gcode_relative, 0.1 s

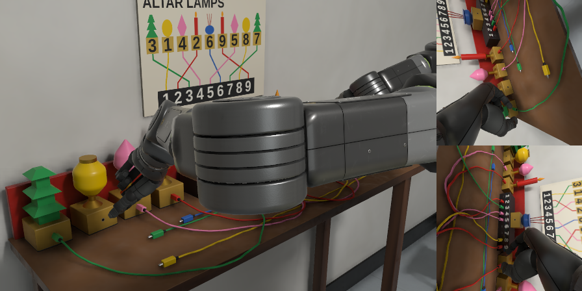R 495 -121 128, 44 -44 -78, 71 70 1, 9, tips 15 30 124, 15 64 125, 7 44 74, -10 40 66, -22 39 59. L 500 456 124, 40 59 -70, -64 73 24, 9, tips 15 -30 124, 15 -64 125, 6 -43 74, -10 -40 66, -22 -39 59. Base. Camera -154 809 469, 70 -64 -30, -68 -74 -1

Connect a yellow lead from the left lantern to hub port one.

T1 G91 G1 X-11.0 Y-27.7 Z-0.6 A-0.1 B-0.1 C-5.3 S8.8
T2 G91 G1 X-9.5 Y-9.8 Z-0.8 A-0.9 B-1.5 C5.7 S8.8
